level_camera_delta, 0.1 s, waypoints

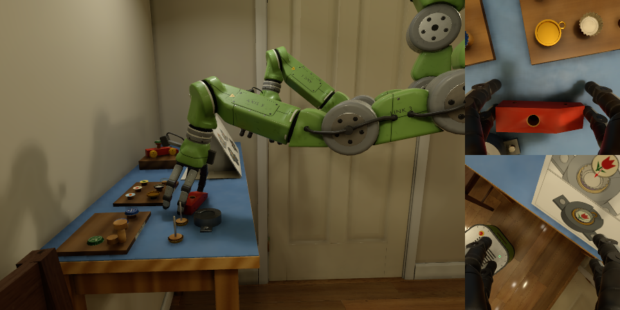R 87 169 995, -25 95 -16, -60 -2 80, 126, tips 18 -74 147, 18 74 147, -18 74 147, -18 -74 147. L -127 266 713, -29 96 7, 24 0 97, 108, tips 18 62 147, 18 -62 147, -18 -64 146, -18 64 146. Base. Camera 288, -1 23 97, 100 3 0

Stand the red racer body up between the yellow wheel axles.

R500500500500500500500i500500500r500500500 L502492502503501512501t500500500i500500500m500527502r500473502 B500500500
